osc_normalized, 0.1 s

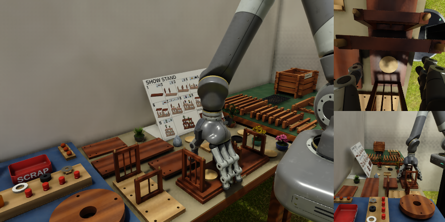R 395 4 64, 0 0 -100, -97 22 0, 146, tips 0 -85 178, 30 94 177, 0 84 179, -30 95 176. Base. Camera 61 625 524, 60 -72 -35, -78 -63 -3

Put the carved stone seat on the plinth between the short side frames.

[0.000, 0.000, 0.000, 0.000, 0.000, 0.000, -1.00, 0.000, 0.000, 0.000, 0.000, -0.007, 0.008, 0.000, 0.018, -0.006, 0.000, 0.000, 0.000, 0.000, 0.000, 0.000]
